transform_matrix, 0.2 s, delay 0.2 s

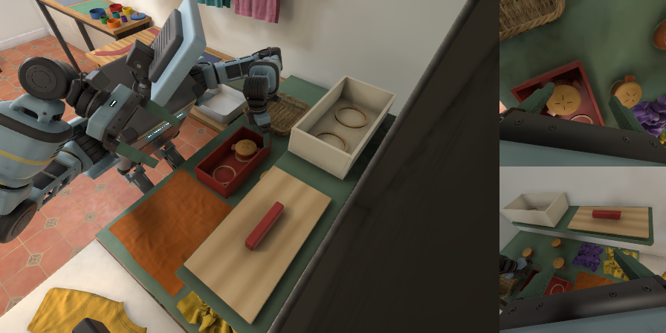R 478 -189 451, 73 38 -57, 46 -89 -1, 110. L 451 227 128, 15 0 -99, 83 -55 13, 102. Base. Camera 838 -379 817, -37 51 -78, 80 60 1
right matrix: 0.510 0.462 0.726 0.478 0.259 -0.887 0.382 -0.189 0.820 -0.007 -0.572 0.451; gripper: 0.110
left matrix: 0.543 0.826 0.153 0.451 0.836 -0.549 0.000 0.227 0.084 0.128 -0.988 0.128; gripper: 0.102
base: 0.000 0.000 0.000

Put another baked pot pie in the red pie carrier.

left matrix: 0.324 0.935 0.146 0.478 0.946 -0.314 -0.083 0.241 -0.032 0.165 -0.986 0.125; gripper: 0.105
